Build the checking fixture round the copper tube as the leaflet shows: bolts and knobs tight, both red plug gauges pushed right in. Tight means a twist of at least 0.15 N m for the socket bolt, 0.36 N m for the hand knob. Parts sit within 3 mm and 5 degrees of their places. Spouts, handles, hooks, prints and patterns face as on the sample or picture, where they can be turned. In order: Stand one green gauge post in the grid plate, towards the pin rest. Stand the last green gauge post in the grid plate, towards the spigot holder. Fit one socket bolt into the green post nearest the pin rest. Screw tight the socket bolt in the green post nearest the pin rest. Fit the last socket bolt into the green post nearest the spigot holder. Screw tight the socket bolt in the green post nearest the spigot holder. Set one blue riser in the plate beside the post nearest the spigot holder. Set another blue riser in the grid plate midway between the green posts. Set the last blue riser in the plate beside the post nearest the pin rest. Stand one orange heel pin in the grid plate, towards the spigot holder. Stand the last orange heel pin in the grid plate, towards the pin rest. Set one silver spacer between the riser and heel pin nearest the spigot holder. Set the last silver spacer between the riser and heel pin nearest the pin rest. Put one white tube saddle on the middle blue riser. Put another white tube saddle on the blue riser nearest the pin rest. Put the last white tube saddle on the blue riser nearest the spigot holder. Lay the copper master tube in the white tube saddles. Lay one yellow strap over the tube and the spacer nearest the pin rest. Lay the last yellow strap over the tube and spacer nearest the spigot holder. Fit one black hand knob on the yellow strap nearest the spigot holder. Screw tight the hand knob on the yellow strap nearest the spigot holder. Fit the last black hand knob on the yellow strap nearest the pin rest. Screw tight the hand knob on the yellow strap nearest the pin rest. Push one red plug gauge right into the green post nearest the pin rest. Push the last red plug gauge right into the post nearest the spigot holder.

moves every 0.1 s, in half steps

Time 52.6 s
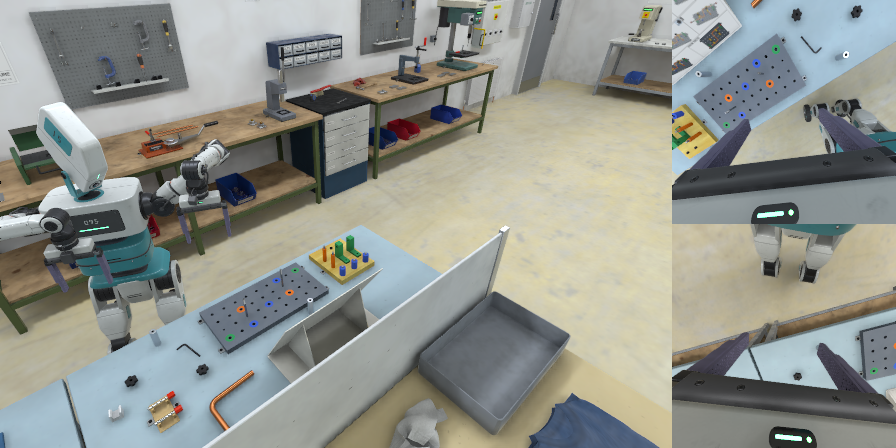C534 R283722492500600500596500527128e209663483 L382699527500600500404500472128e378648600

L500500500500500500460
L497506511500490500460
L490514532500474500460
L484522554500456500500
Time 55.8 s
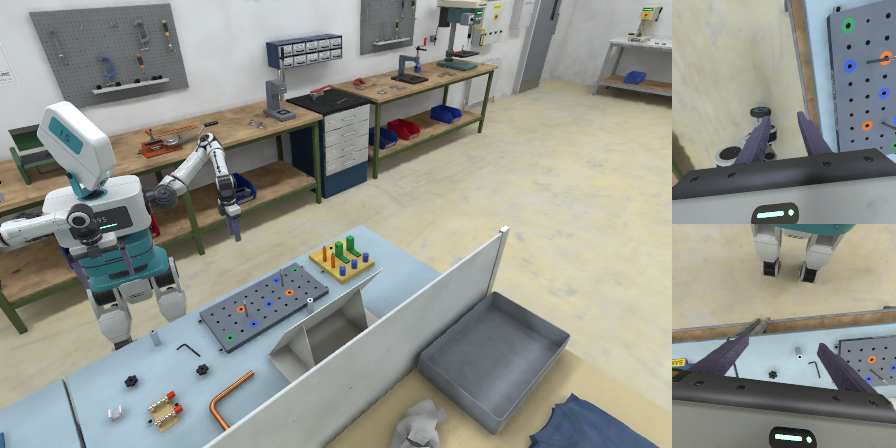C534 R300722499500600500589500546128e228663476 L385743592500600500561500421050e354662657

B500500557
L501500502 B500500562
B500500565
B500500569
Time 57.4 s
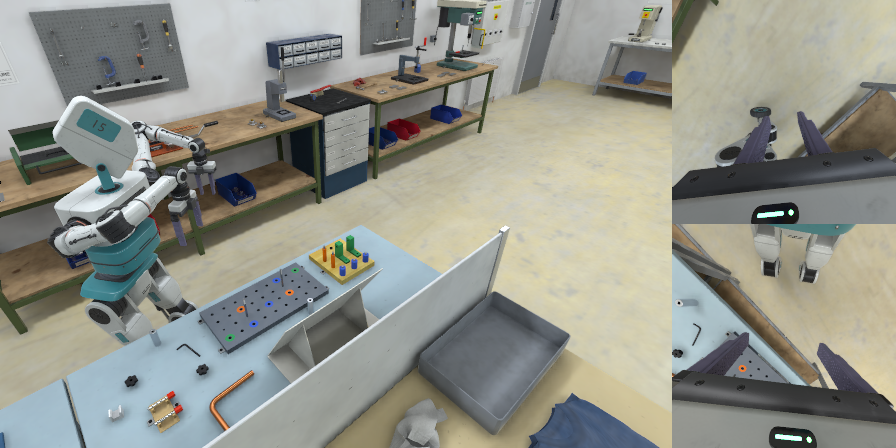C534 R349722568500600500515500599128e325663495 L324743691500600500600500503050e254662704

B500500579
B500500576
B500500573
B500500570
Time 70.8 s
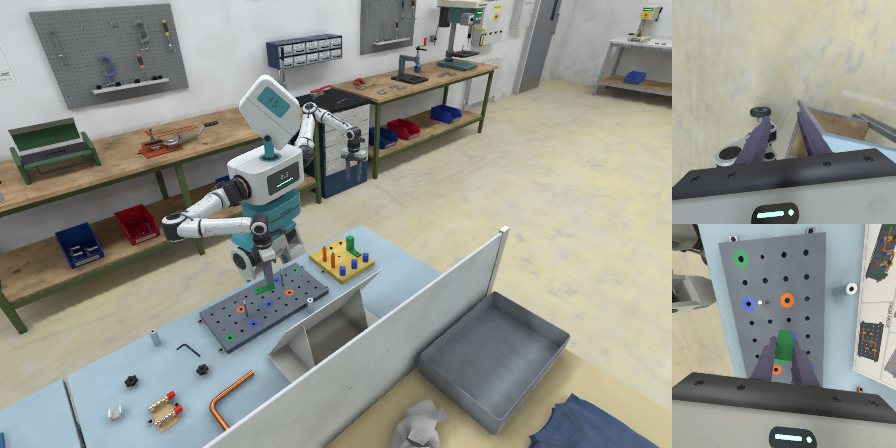C534 R428755530501600501543501410026e353688530 L520743720500600500589500454050e463662768

R487524483498510501500
hold
hold
hold
R500498500
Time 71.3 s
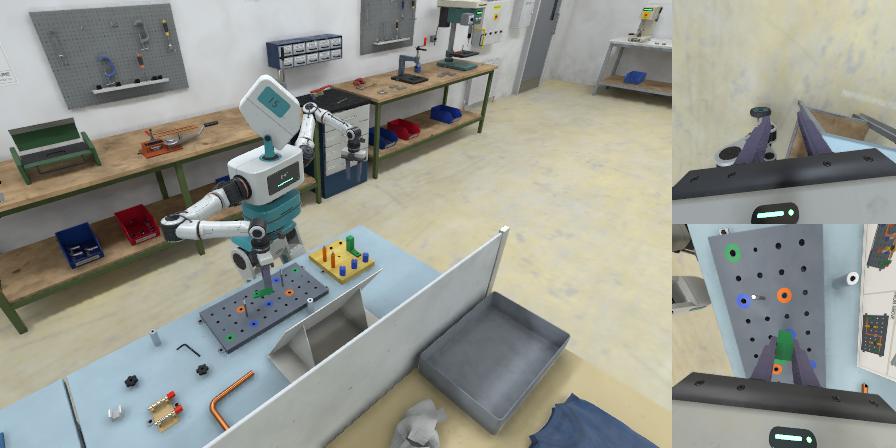C534 R427757529500600500541500409026e352689531 L520743720500600500589500454050e463662768

hold
B500500497
B500500486
B500500471
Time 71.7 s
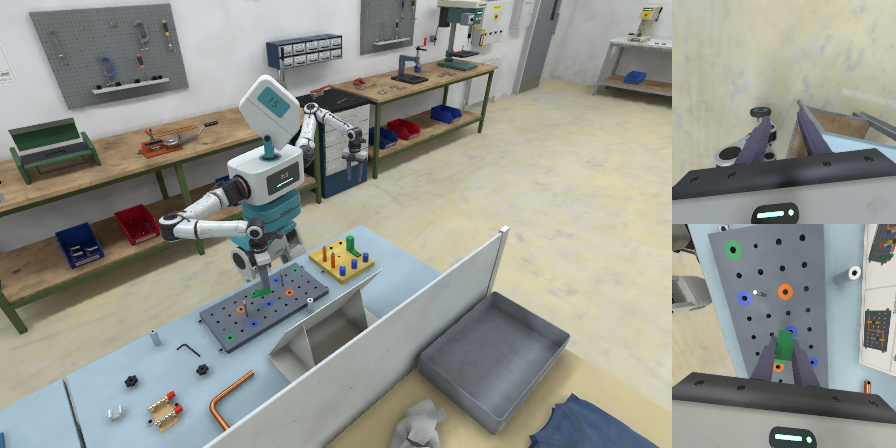C534 R425757529500600500540500408026e350689532 L521743719500600500588500453050e465662767

R498498501 L499500498 B500500456
L501500498 B500500444
R498500499500502500500 B500500436
R498500499 B500500432
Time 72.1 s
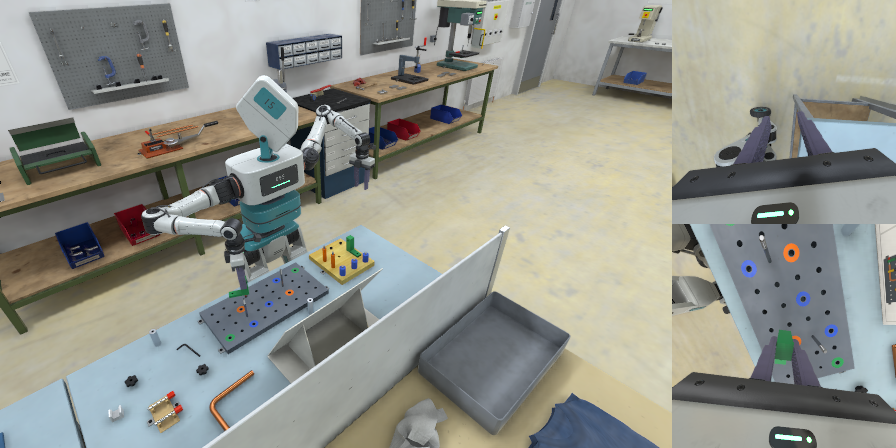C534 R400757528500600500521500402026e330689543 L531743696500600500578500437050e482662756

B500500431
B500500433
L500500500 B500500439
B500500448
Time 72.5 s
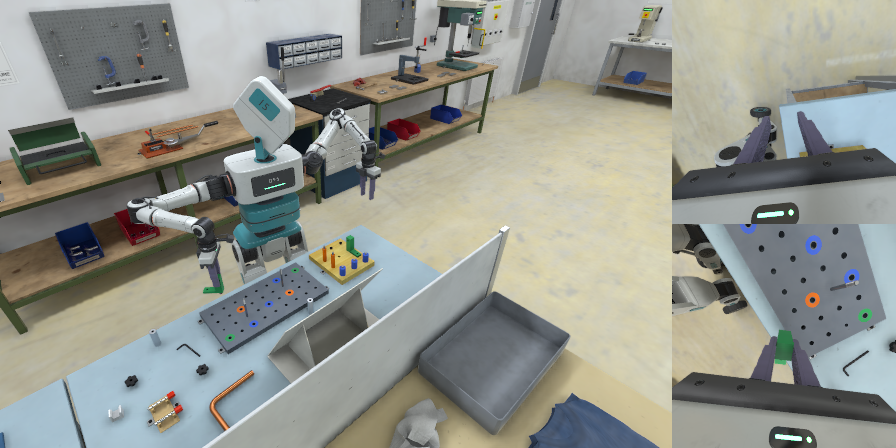C534 R377757532501600500504500400026e308690562 L536743674500600500565500424050e501662739

B500500460
R502498501 B500500475
L501500502 B499500490
R504498499501498502500 L499500504 B491500499
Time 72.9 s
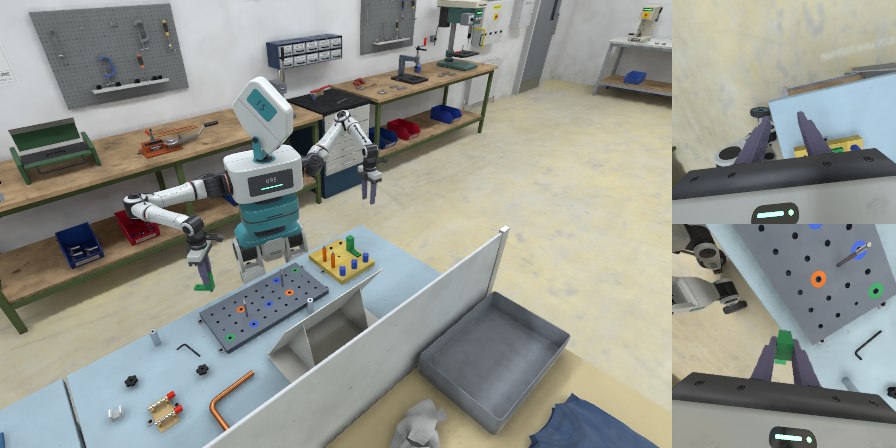C534 R367757535500600500495500400026e300689571 L536743663500600500559500419050e507662731

B478500501
B471500500
B475500500
B488500501
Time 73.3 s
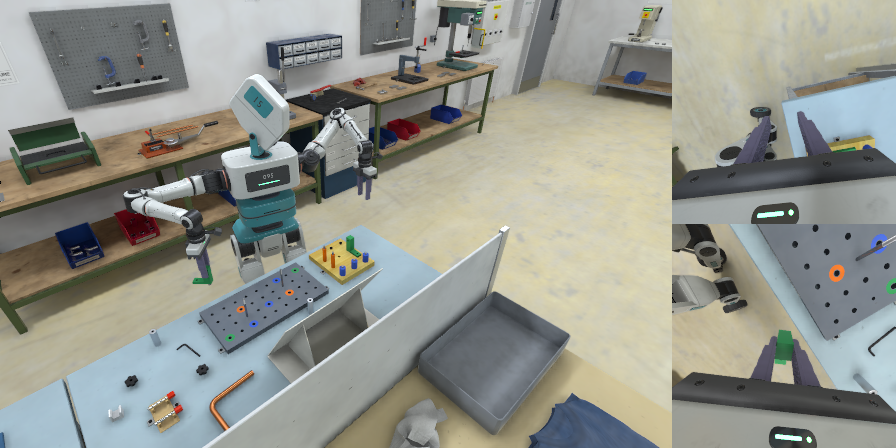C534 R362757545500600500496500400026e296689579 L531743674500600499559499419050e502662741

B499500508
L503502495 B502500522
B501500537
L499500504 B500500549
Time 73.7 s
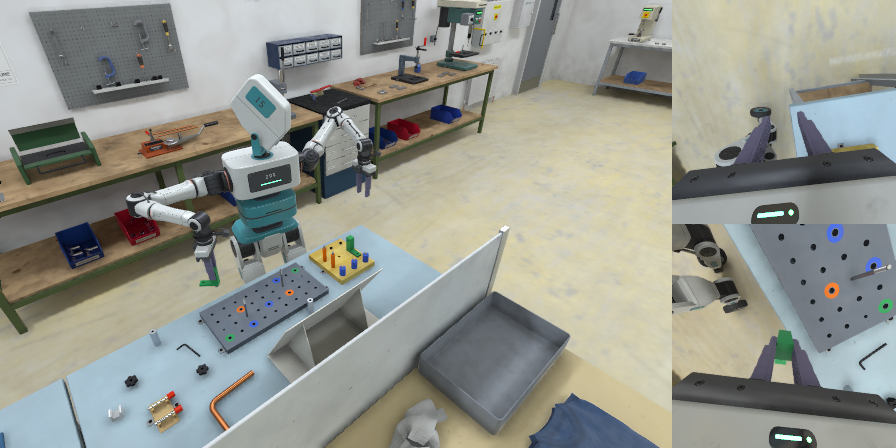C534 R373757541500600500504500400026e302689573 L531743684500600500565500424050e497662747

R502498501 L501500504 B500500559
B500500566
L501500502 B500500570
B500500571
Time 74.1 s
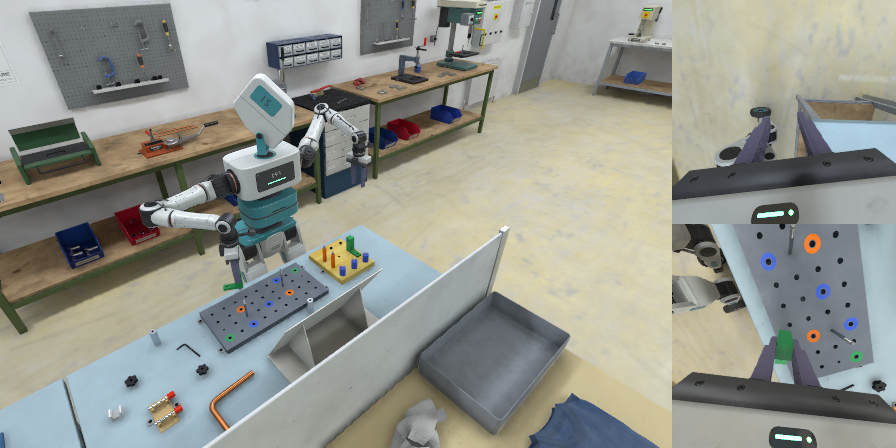C534 R396757538500600500522500402026e323689554 L526743706500600500577500437050e479662764

R500498500499500498500 B500500569
B500500564
B500500555
B500500544
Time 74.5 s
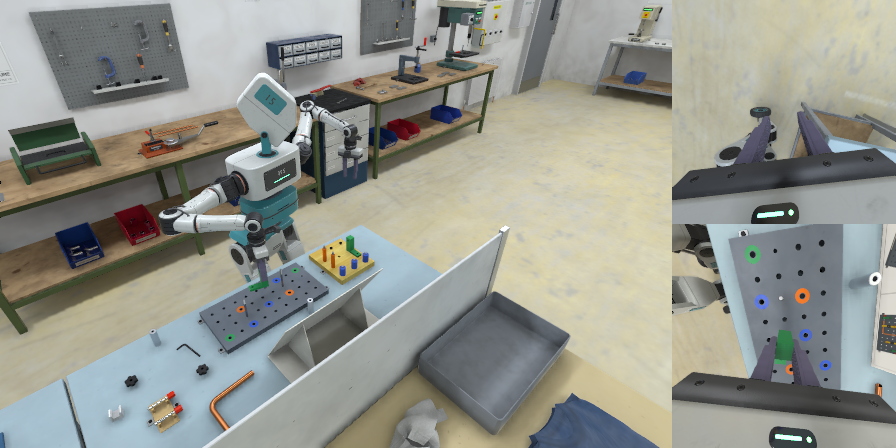C534 R421757538500600500541500409026e346689541 L516743729500600500588500453050e459662777

B500500531
R498500499 L501500498 B500500516
R496500499
L501500498
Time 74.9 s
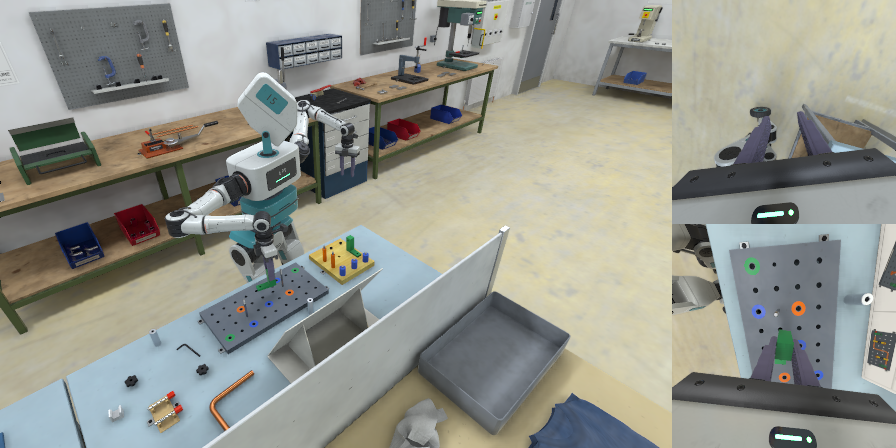C534 R429757540500600500546500411026e353689538 L512743735500600500591500458050e452662780

hold
hold
hold
R496470495500504500500
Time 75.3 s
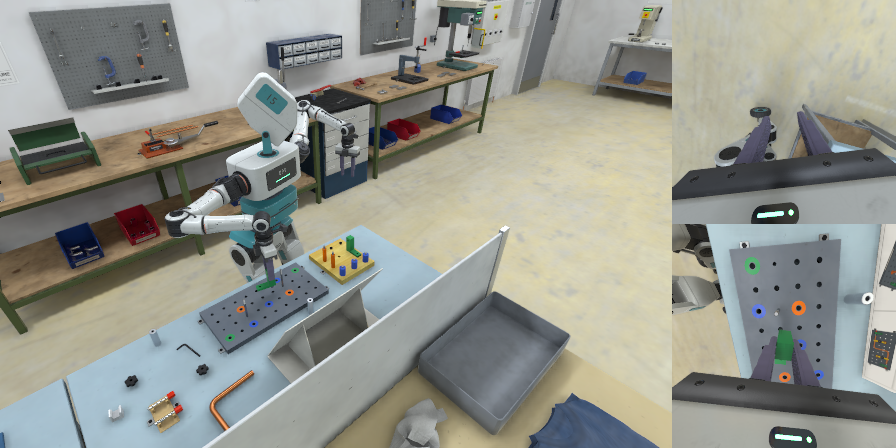C534 R428757540500600500546500411026e353689538 L512743735500600500591500458050e453662780

R492442486500510500500
R479428464500526500500
R464430440500542500500 L500500500
R454448420500554500500
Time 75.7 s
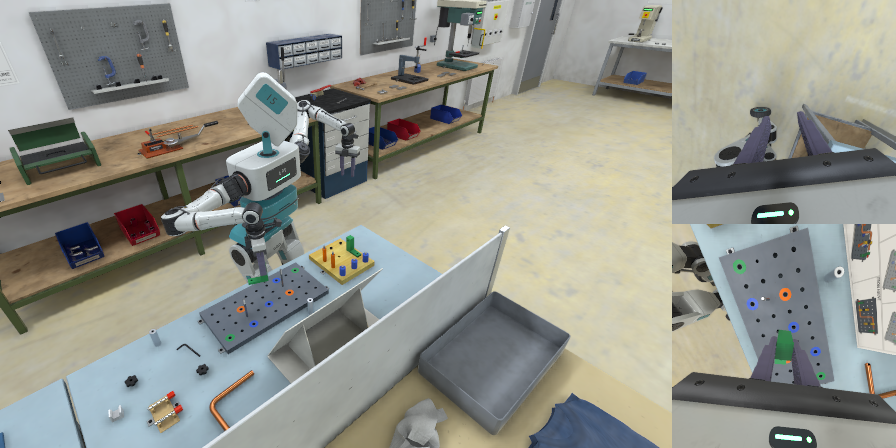C534 R424743532501600500528500404026e350689539 L512743735500600500591500458050e453662780

R449466409498562501500
R445482403499566502500
R445492403499566502500
R445504401498566501500
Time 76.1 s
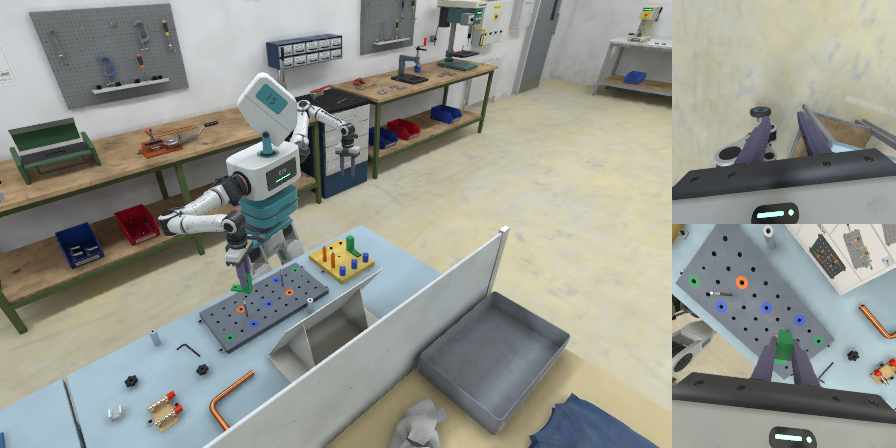C534 R412738511500600501480501402026e346691541 L512743735500600500591500458050e453662780

R445514403498566501500
R448530407498564501500
R452548412499560502500
R461570428499548502500
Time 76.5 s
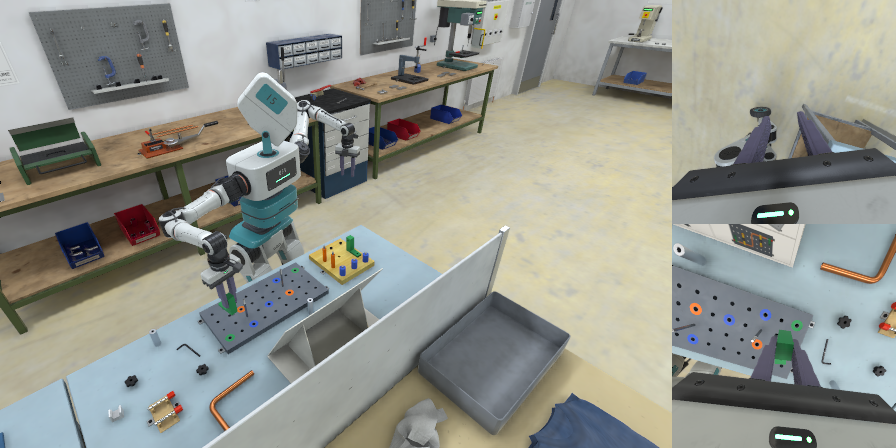C534 R401745491500600501437501423026e346692540 L512743735500600500591500458050e453662780

R472584446496536501500
R484582467496520501500
R492568486498508501500
R499538496498502501500
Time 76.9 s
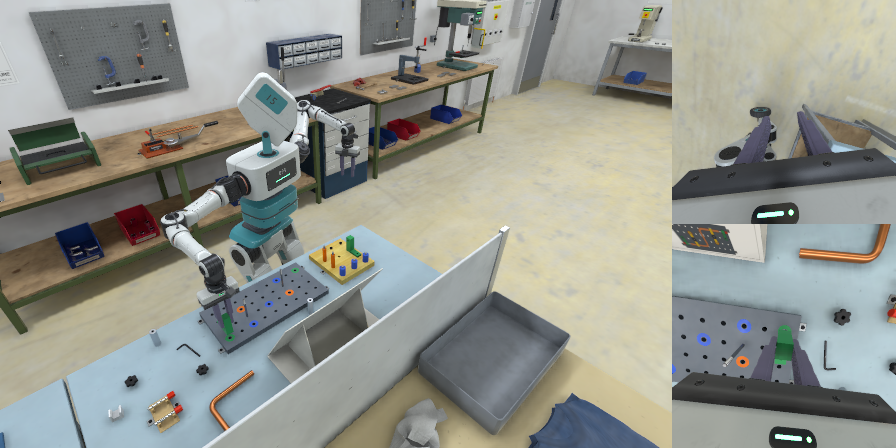C534 R396763483500600500424500436026e347693540 L512743735500600500591500458050e453662780

R500512500
hold
hold
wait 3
R500508500
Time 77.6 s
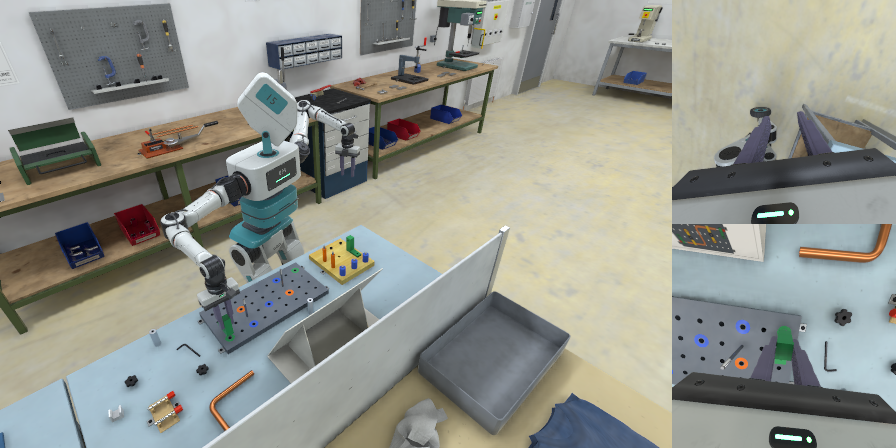C534 R396763483500600499424500435026e347694540 L512743735500600500591500458050e453662780

R501518498500502500500
R501522498
R500520500
R500520500500500500500
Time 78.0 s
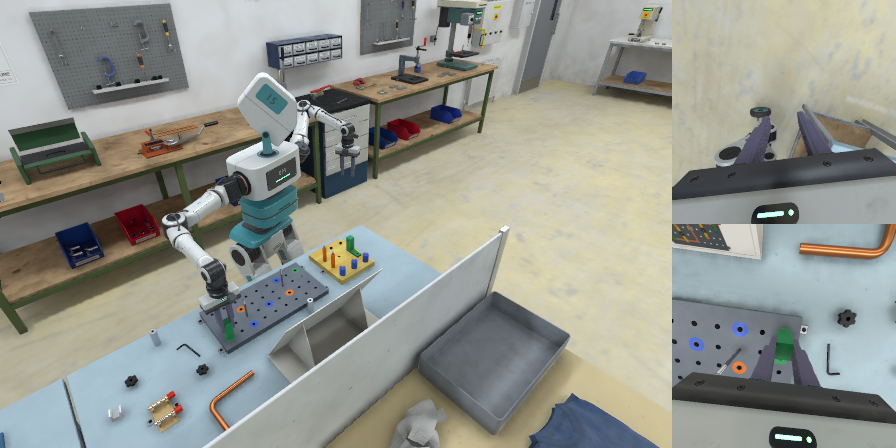C534 R397768483500600500423499436026e348694540 L512743735500600500591500458050e453662780

R500520500
R500512500
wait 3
R500500500
hold
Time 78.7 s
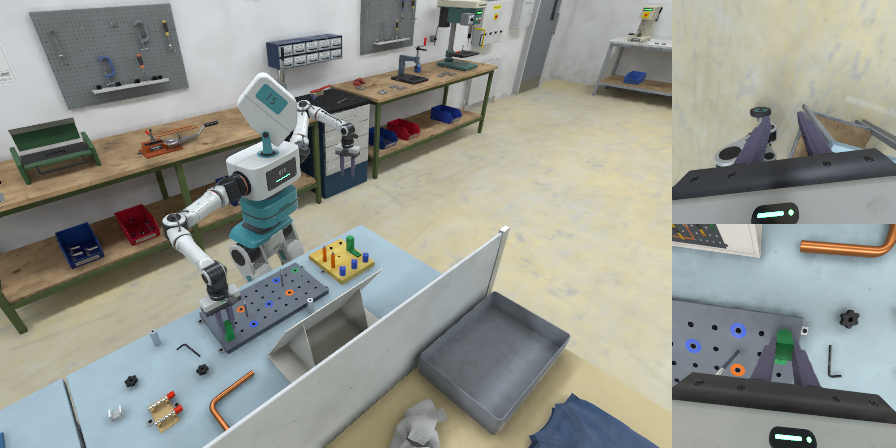C534 R397770483500600500423500436026e348694540 L512743735500600500591500458050e453662780

hold
hold
R500498500
hold
hold
hold
R500500500500500500514
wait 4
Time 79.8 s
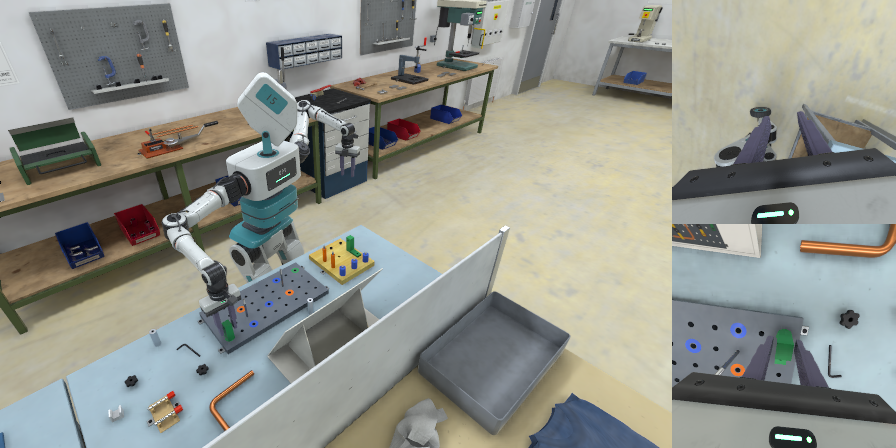C534 R397770483500600500423500436040e348694540 L512743735500600500591500458050e453662780

hold
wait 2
R500478500
R503454503500498500500
R518434520500486500500
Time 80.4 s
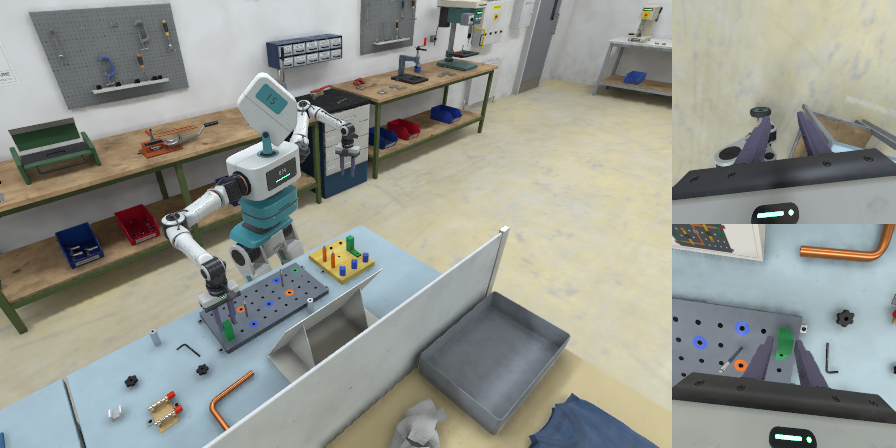C534 R397763484500600500424500435040e347694540 L512743735500600500591500458050e453662780

R537428541500470500510
R560448564500454500500
R576476582501442502500
R582492589502436501500
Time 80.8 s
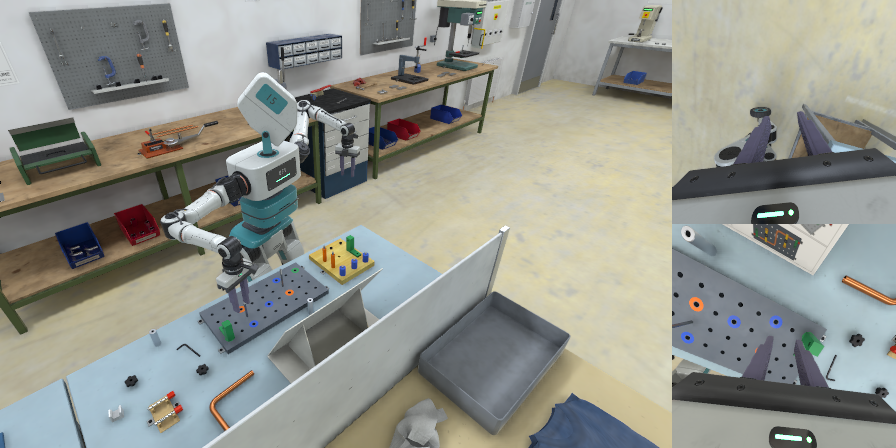C534 R411754499499600499454499411048e348693540 L512743735500600500591500458050e453662780

R582498591502436499500
R582498591502436499500
R582498591502436499500e542484486
R582498591502436499500
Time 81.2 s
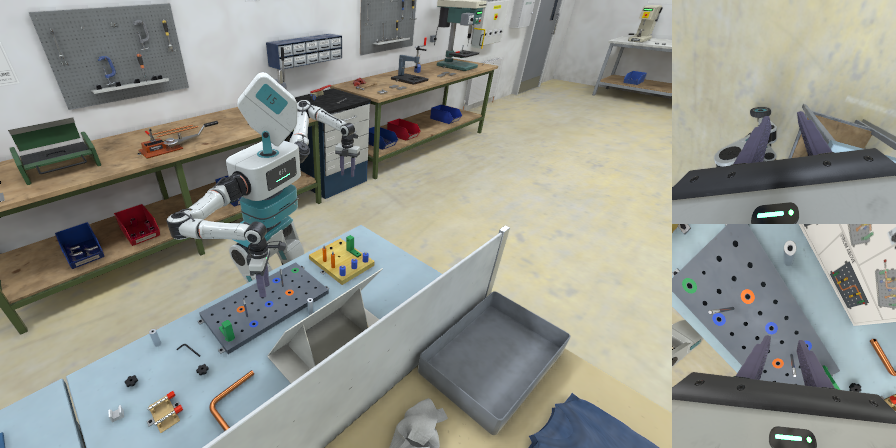C534 R429753518500600499501499400050e355691537 L512743735500600500591500458050e453662780

R582498589502436499500
R582498591502436499500
R582498591502436499500
R582498589502436499500e581482491
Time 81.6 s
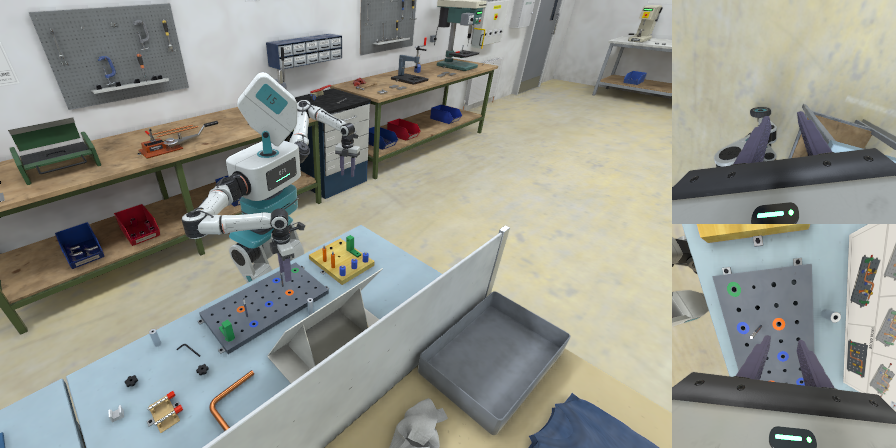C534 R447753539499600499549500413050e370688534 L512743735500600500591500458050e453662780

R582498589502436499500e591482497
R582496589502436499500e592482503
R582496591501438498500
R582498589501438498500
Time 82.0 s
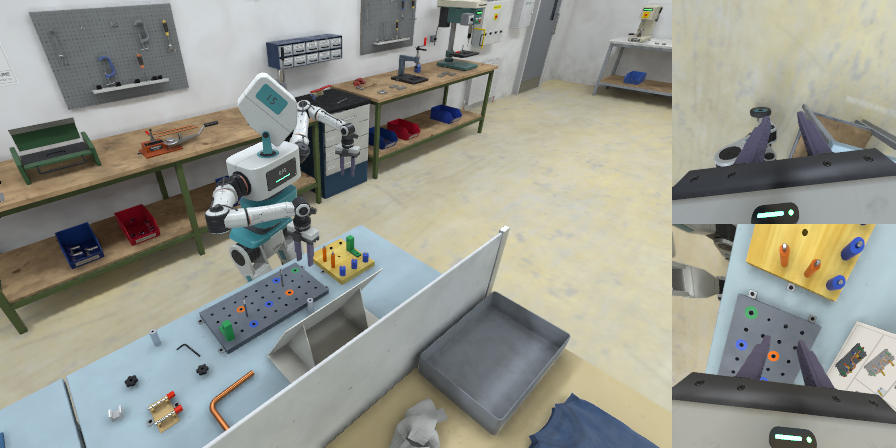C534 R465752558500600500584500446050e391684534 L512743735500600500591500458050e453662780

R582498589502436499500
R582498589500436500500
R582498589499436498500
R582496589501436498500e598492551
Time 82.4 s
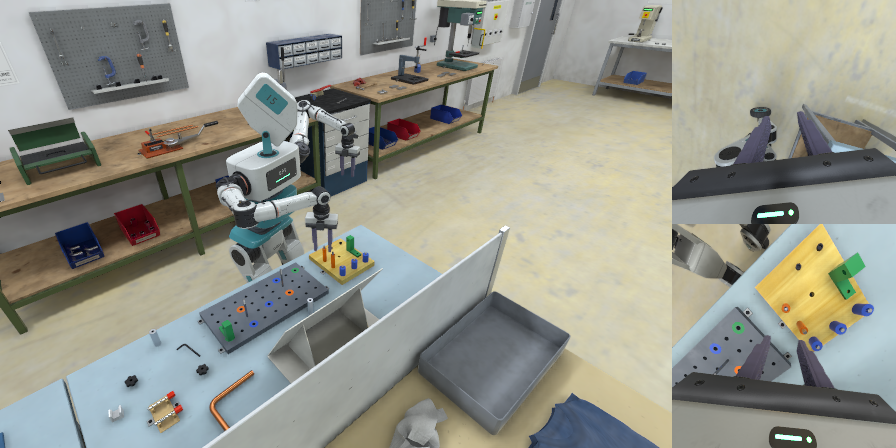C534 R483752578500600500600500492050e414683541 L512743735500600500591500458050e453662780

R582496589502436499500
R582496589500436500500
R582500589499438498500
R582502589501438498500
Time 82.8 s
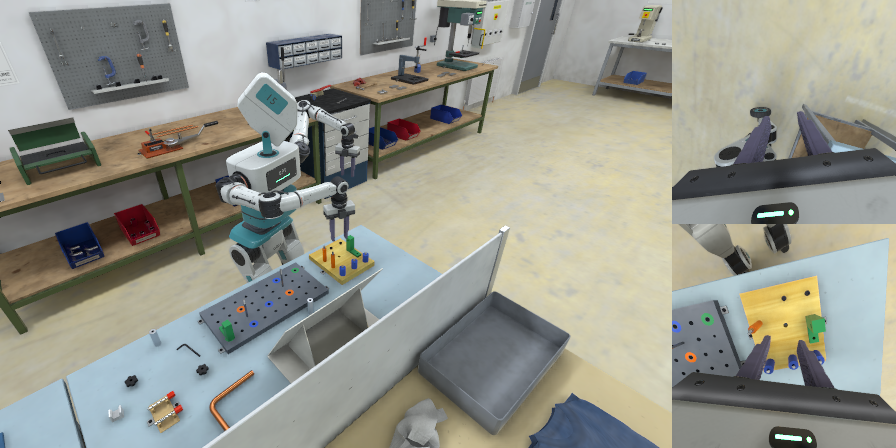C534 R501751598499600500592501539050e435683557 L512743735500600500591500458050e453662780

R576506582501440498500
R555518561499456498500
R533528536499474498500
R517522514501488498500
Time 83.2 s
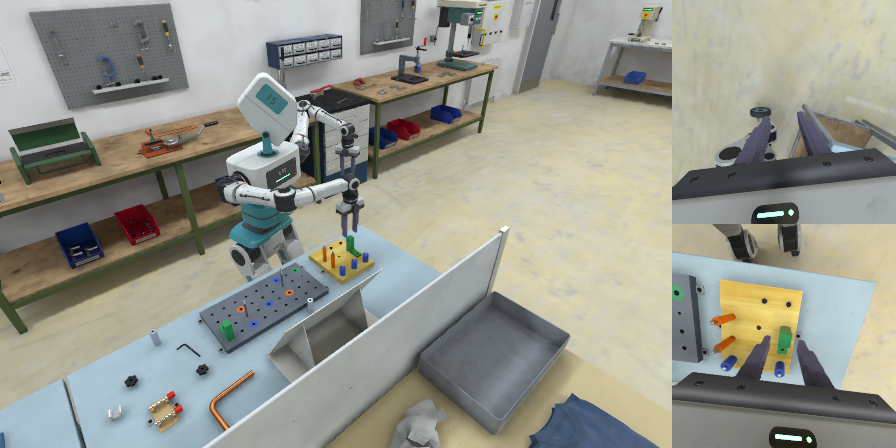C534 R512756610499600500576501564050e447687571 L512743735500600500591500458050e453662780

hold
hold
hold
hold
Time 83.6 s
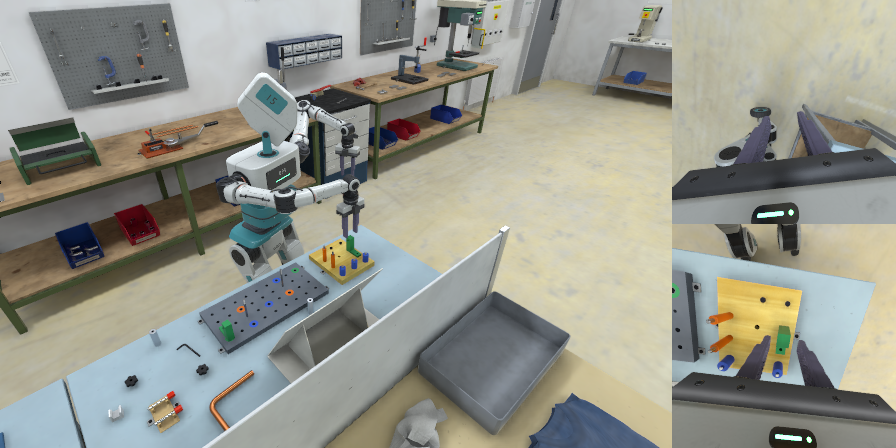C534 R512756610500600500576500565050e447687571 L512743735500600500591500458050e453662780

R501516498
R501534496498502501500
R501546496
R502548499
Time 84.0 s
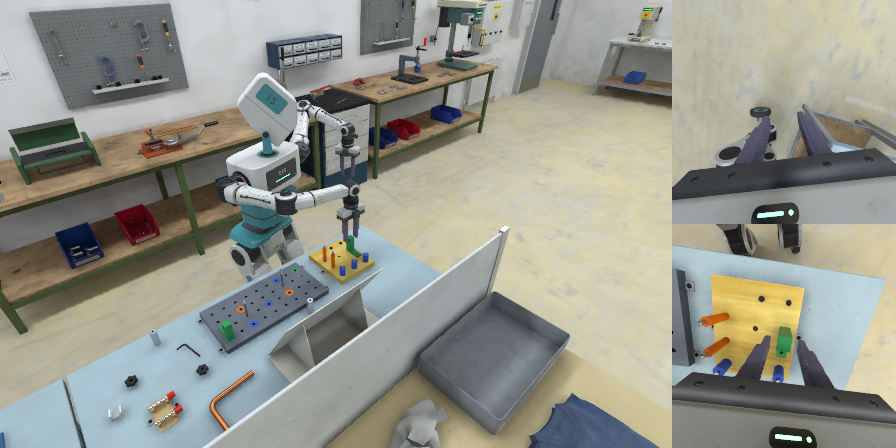C534 R512762609500600500577500564050e448690572 L512743735500600500591500458050e453662780

R500542500
R498530501500500500460
R500514500500500500460
R500504500500500500460
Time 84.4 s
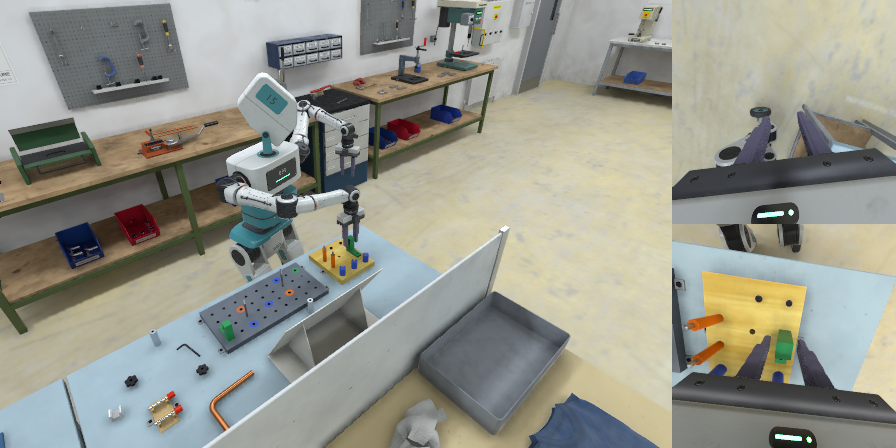C534 R512769609500600500577501564050e448694572 L512743735500600500591500458050e453662780

hold
R500500500500500500460
R500500500500500500473
hold
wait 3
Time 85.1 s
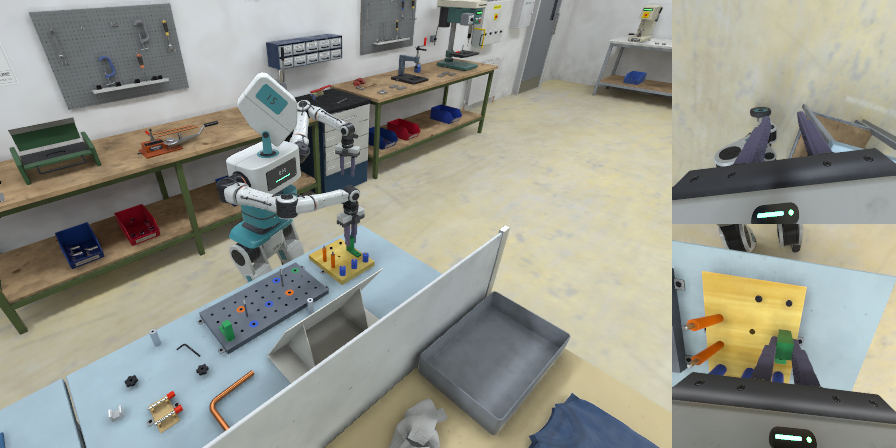C534 R512769609500600500577500564026e448694572 L512743735500600500591500458050e453662780

R500478500
R498450499
R490418493
R475400486
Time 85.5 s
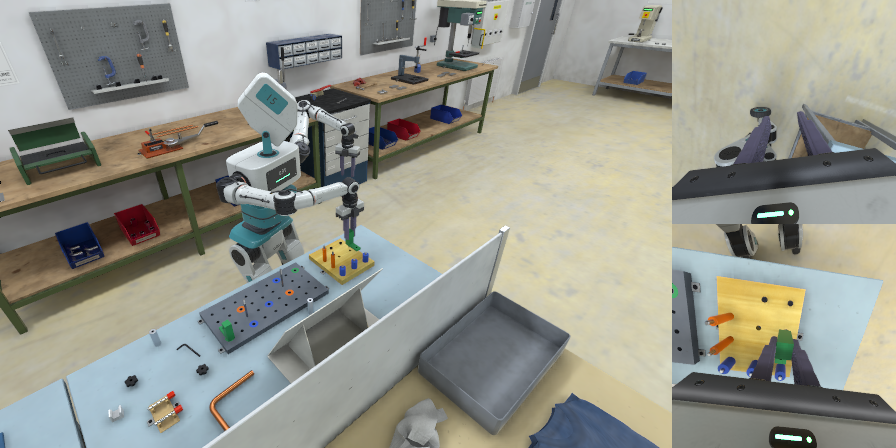C534 R511759609500600500577500564026e447689570 L512743735500600500591500458050e453662780

R452404476
R429420464
R411442453
R402462447
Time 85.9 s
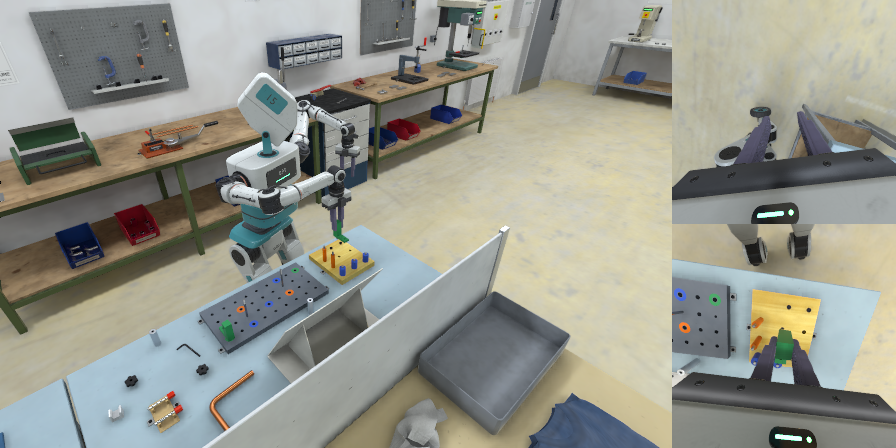C534 R494740600501600500577500564026e436679558 L512743735500600500591500458050e453662780

R397480446e415486429
R397490446e408490435
R395502445
R395512445
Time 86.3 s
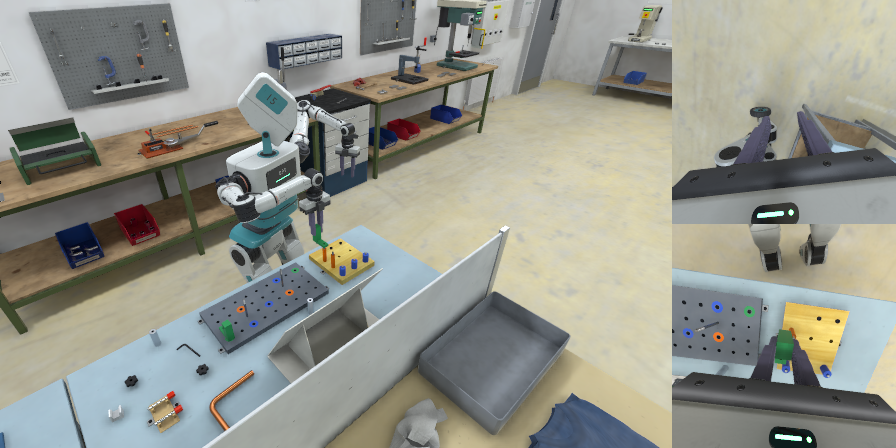C534 R474739589501600500577500564026e415678543 L512743735500600500591500458050e453662780

R397528446
R405544450
R419568459
R437586468
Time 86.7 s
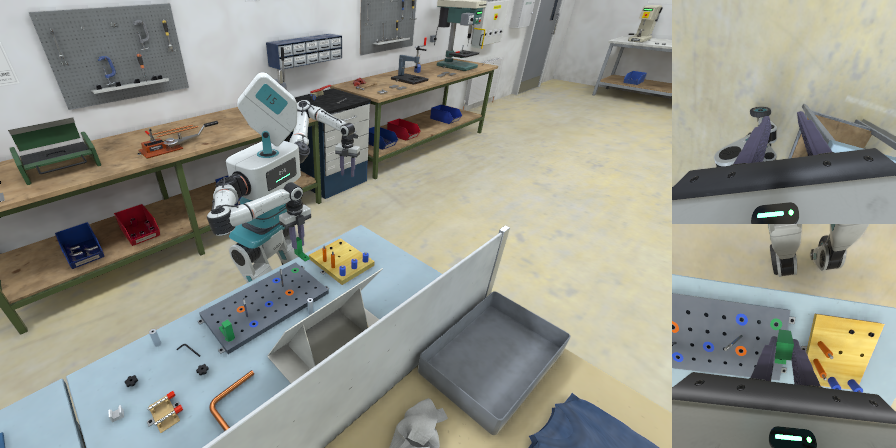C534 R452751578500600500577500564026e393685534 L512743735500600500591500458050e453662780

R461584480e458534491
R483568490
R495538497
R500512500500498500500
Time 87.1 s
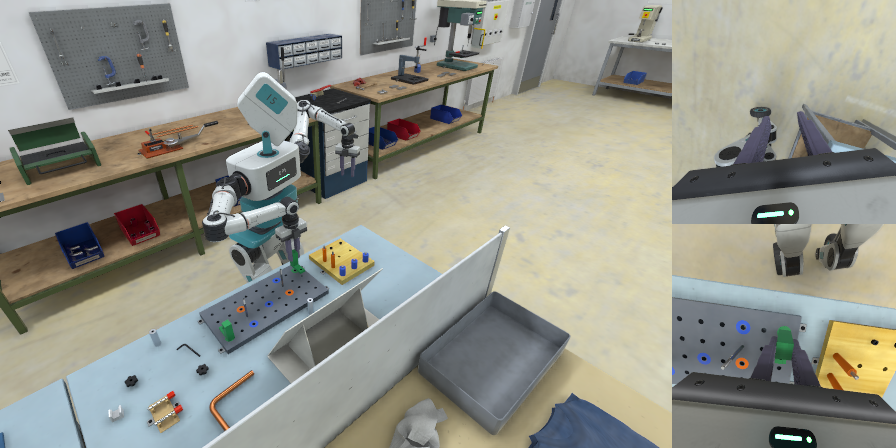C534 R449763576500600500577500564026e387691533 L512743735500600500591500458050e453662780

R500500500
hold
hold
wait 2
R500508500
